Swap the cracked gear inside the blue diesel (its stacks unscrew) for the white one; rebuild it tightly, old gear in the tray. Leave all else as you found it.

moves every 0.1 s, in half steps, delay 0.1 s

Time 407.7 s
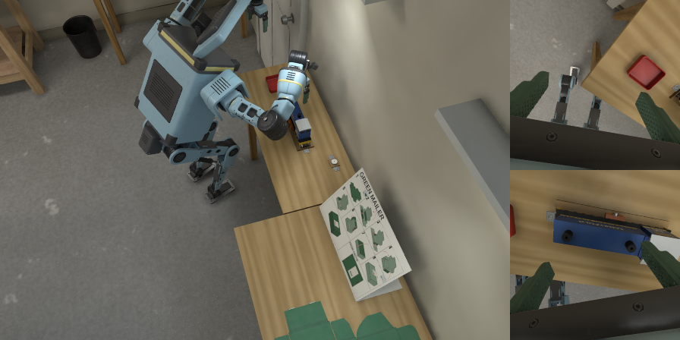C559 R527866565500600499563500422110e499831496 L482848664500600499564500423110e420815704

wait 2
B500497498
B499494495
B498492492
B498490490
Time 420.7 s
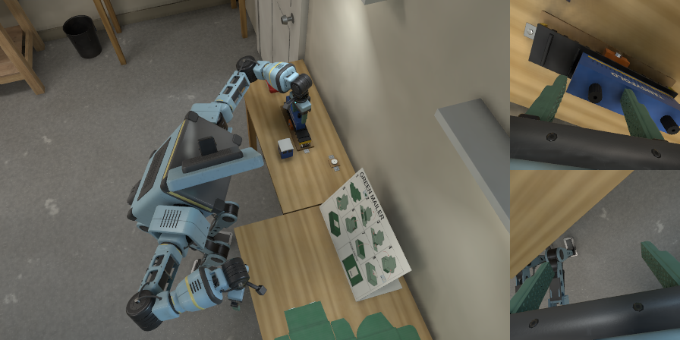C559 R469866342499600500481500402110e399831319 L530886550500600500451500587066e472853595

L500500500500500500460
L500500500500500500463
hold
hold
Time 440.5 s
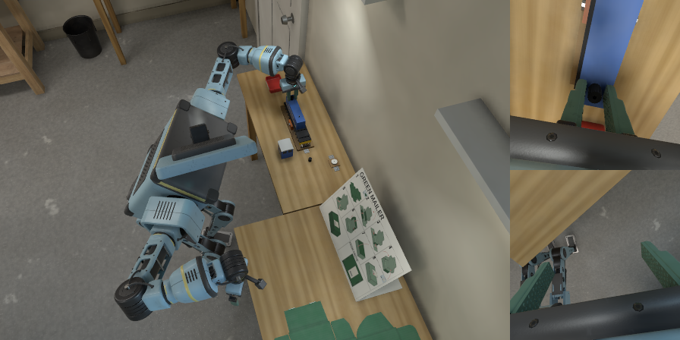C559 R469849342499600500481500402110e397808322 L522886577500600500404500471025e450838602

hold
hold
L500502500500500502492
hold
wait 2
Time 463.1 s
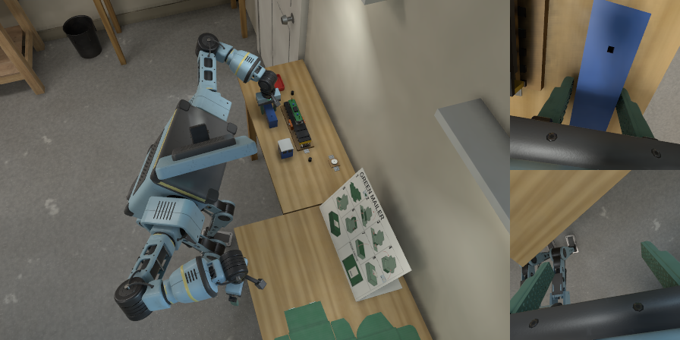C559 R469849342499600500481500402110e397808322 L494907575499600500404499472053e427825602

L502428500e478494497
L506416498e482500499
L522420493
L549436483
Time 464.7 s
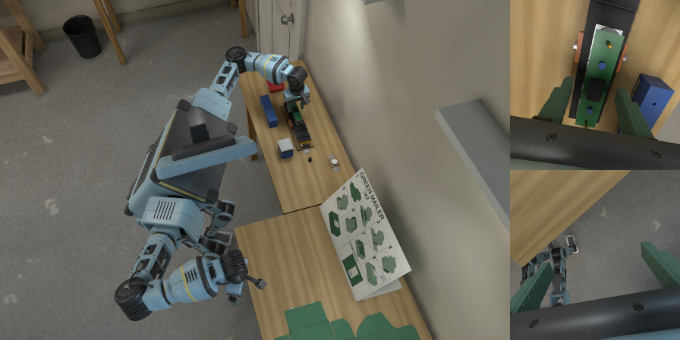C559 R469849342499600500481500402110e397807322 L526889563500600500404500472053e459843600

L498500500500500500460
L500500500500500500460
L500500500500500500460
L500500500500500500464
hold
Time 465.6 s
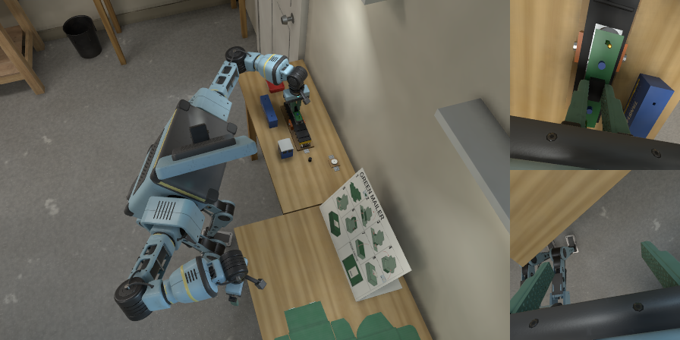C559 R469849342499600500481500402110e397807322 L526889563500600500404500472017e459843600

L500436498
L502426498
L513448491
L529484482
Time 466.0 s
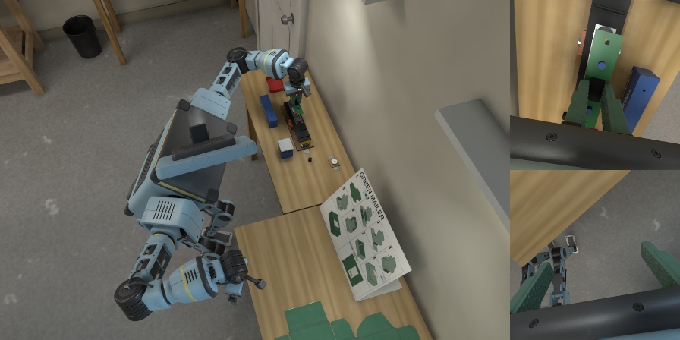C559 R469849342499600500481500402110e397807322 L527875563500600500404500472017e462843599

L548528471e553522477
L564556462
L571572457
L571576455
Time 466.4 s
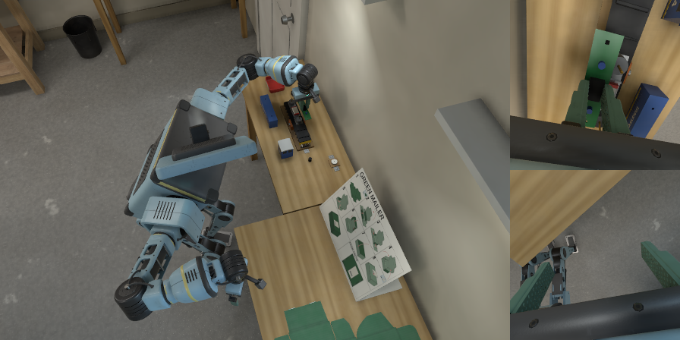C559 R469849342499600500481500402110e397808322 L537882556499600500404499472017e473849594

L573578455
L571578455
L558582464
L542586473
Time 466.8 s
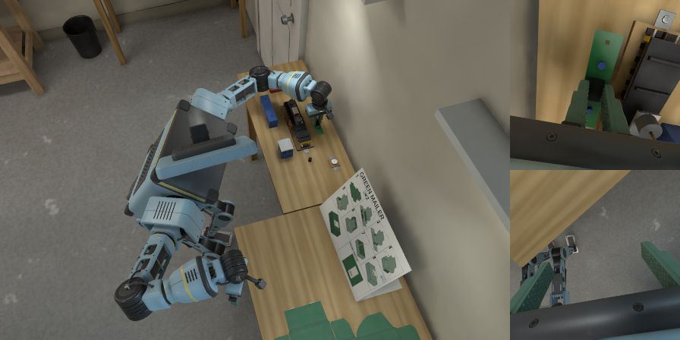C559 R469849342499600500481500402110e397808322 L552898547499600500404499472017e485858584

L523570486
L508548495
L500524502
L500508502
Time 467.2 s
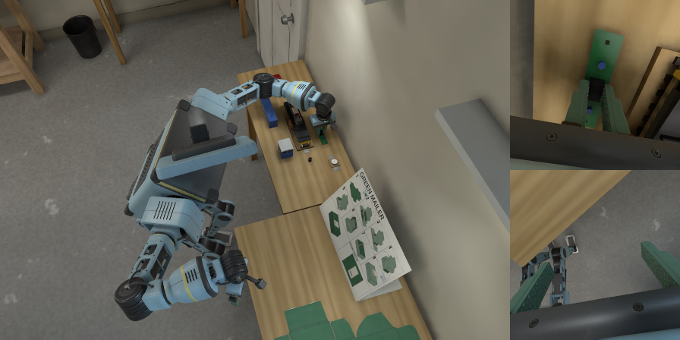C559 R469849342499600500481500402110e397808322 L557912544500600500404500472017e489864579

hold
hold
L500500500500500500527
hold
hold
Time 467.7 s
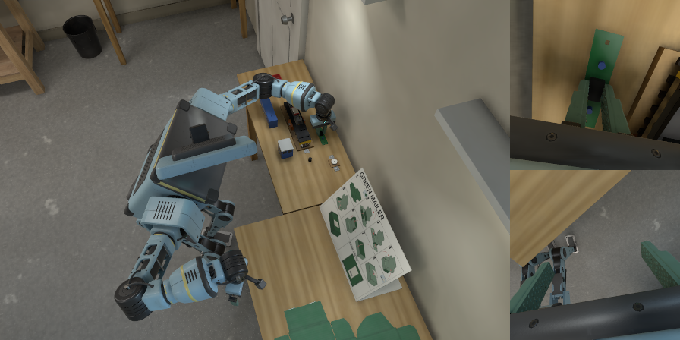C559 R469849342499600500481500402110e397808322 L557912544500600500404500472022e489864579

hold
hold
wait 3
L500496500
L500468500
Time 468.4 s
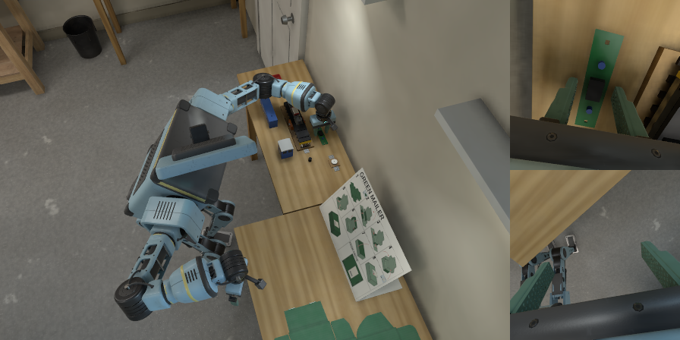C559 R469849342499600500481500402110e397808322 L557912544500600500404500472044e489864579

L498428500
L484398503
L464388506e487454523
L437396512e469442540
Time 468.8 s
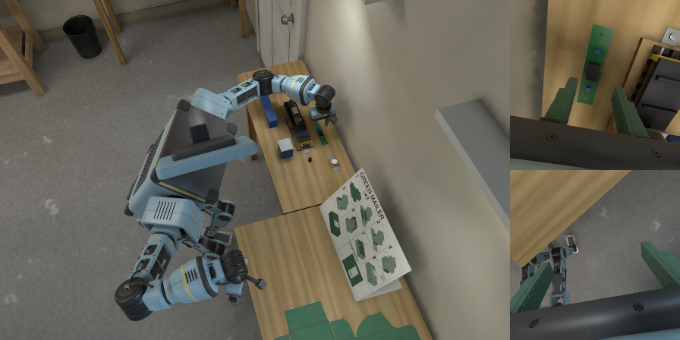C559 R469849342499600500481500402110e397808322 L554896545500600500404500472044e489860580

L411414520e447446552
L405444520
L413474518
L437520512
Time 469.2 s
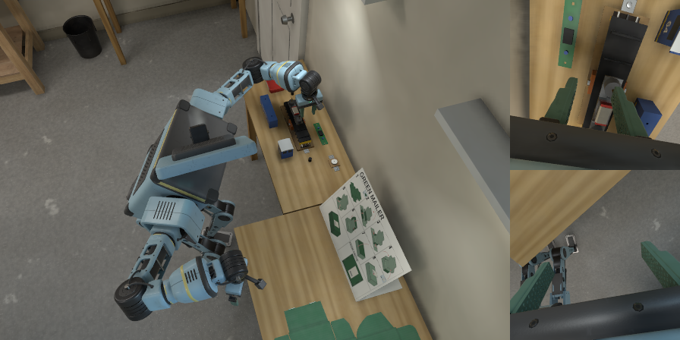C559 R469849342499600500481500402110e397808322 L537880548501600500404501472044e479850590

L464560506
L486572503
L496558500
L500534500
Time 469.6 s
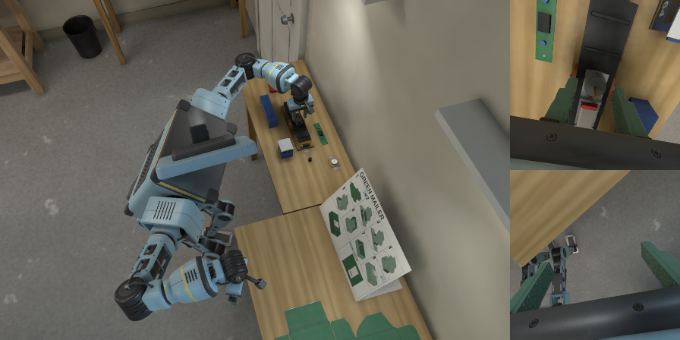C559 R469849342499600500481500402110e397808322 L530890550500600500404500472044e470849595

L500514500
hold
hold
L500500500500500500460
L500500500500500500460
L500500500500500500460
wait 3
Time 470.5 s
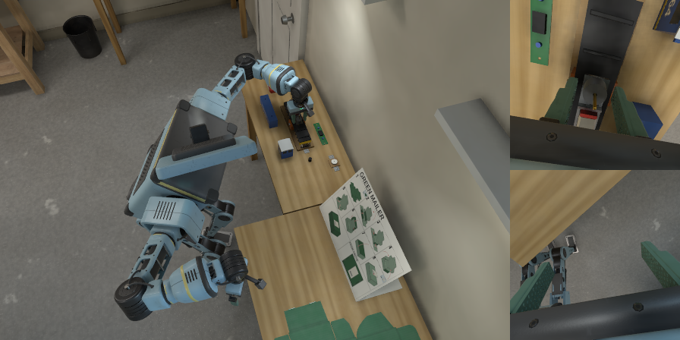C559 R469849342499600500481500402110e397808322 L530893550500600500404500472044e469849596

L500500500500500500463
hold
L500498500
L500480500
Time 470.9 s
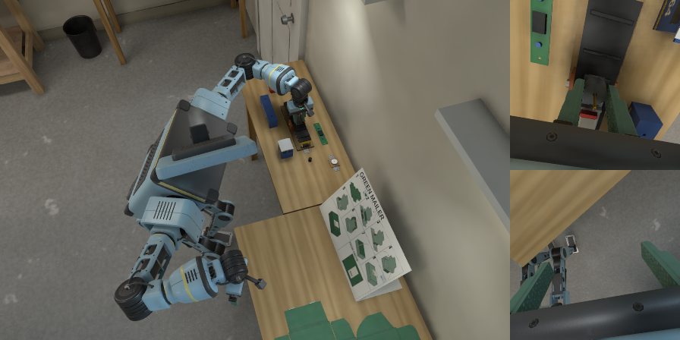C559 R469849342499600500481500402110e397808322 L530893550500600500404500472027e469849596

L500454500
L500428500
L498410500
L492424497
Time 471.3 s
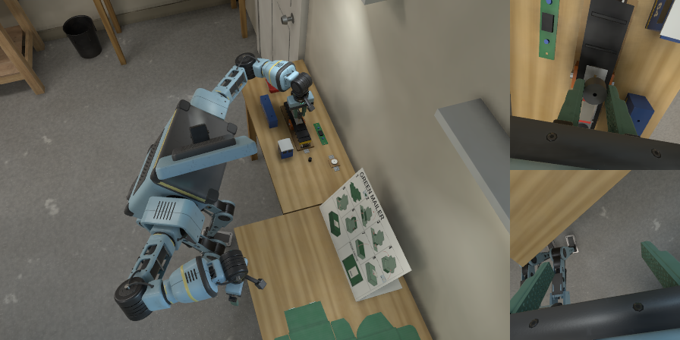C559 R469849342499600500481500402110e397808322 L530882550500600500404500472027e471848595

L483456489
L469504480
L454542473
L442568468
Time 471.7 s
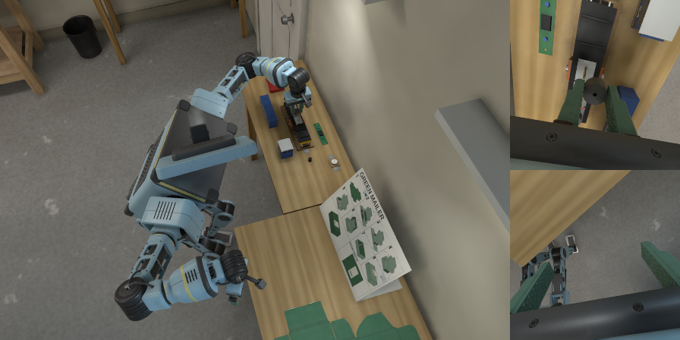C559 R469849342499600500481500402110e397808322 L525876547500600500404500472027e472847595

L435580462
L435584460
L437586462
L448588469
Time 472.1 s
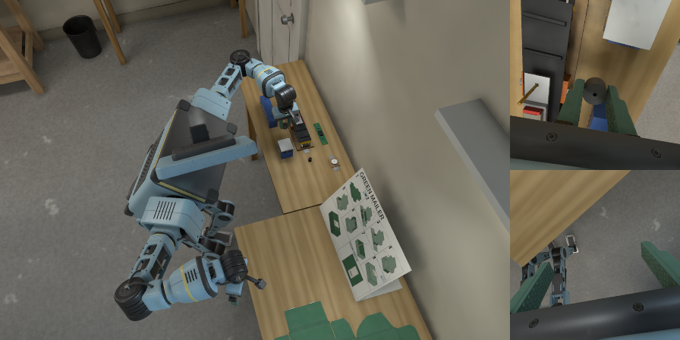C559 R469849342499600500481500402110e397808322 L511894539500600500404500472027e464846598

L463588478
L479570487
L492546495
L498522500
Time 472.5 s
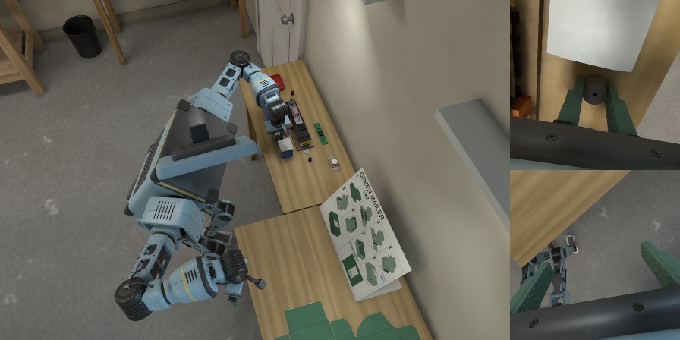C559 R469849342499600500481500402110e397808322 L504910535500600500404500472027e462849599

hold
hold
hold
L500504502500500500517
hold
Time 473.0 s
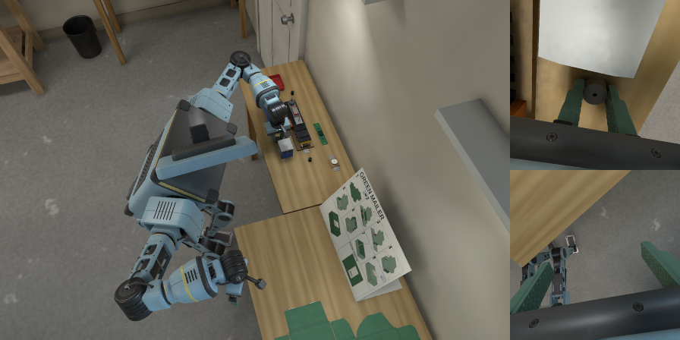C559 R469849342499600500481500402110e397808322 L504912535500600500404500472027e462849599

hold
hold
L502486500
L500454500
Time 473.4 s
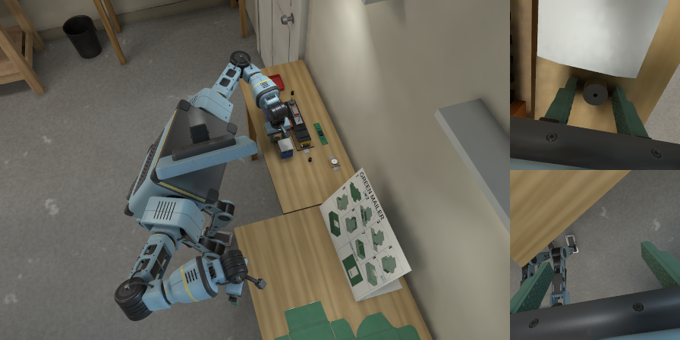C559 R469849342499600500481500402110e397808322 L504912535500600500404500472044e462849599

L502428504
L507422518
L515428539
L527440568
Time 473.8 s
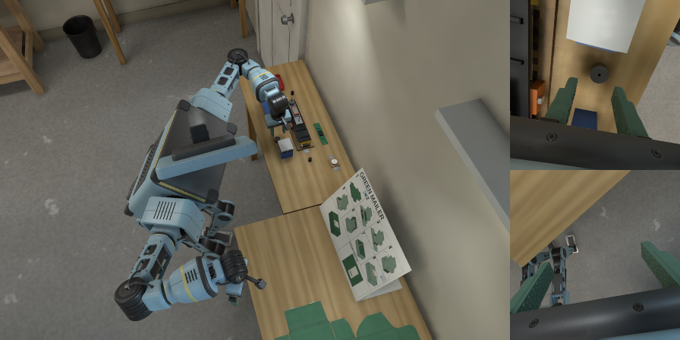C559 R469849342499600500481500402110e397808322 L505898538500600500404500472044e461846599

L538450590
L541454600
L541456600
L541456600
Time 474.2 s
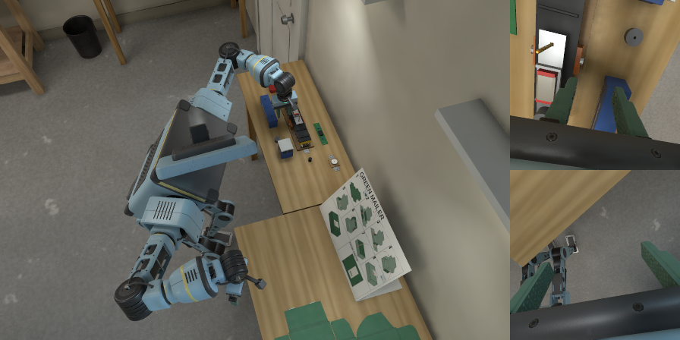C559 R469849342499600500481500402110e397808322 L513886557500600500404500472044e452838602

L538464592e494500502
L533484576e500508502
L523512553
L512544529
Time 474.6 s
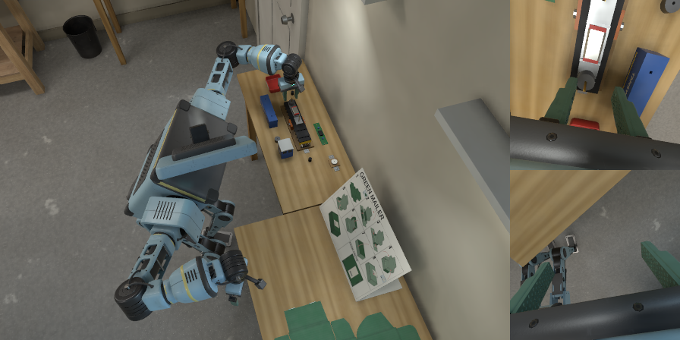C559 R469848342499600500481500402110e397808322 L521881574500600499404500472044e450837602

L505560512
L502556502
L500540500
hold
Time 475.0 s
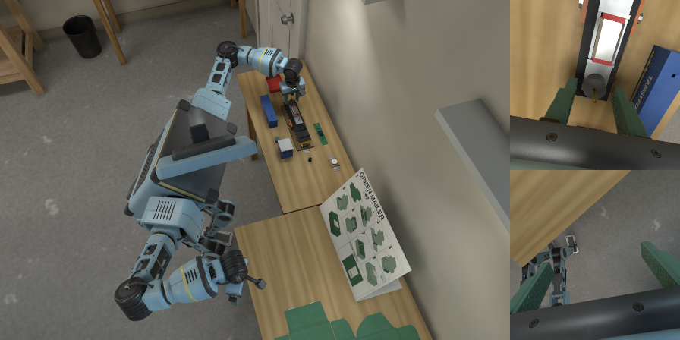C559 R469849342499600500481500402110e397808322 L522892577500600500404500472044e450837602

L500504500
hold
hold
L500500498500500500460
L500500500500500500460
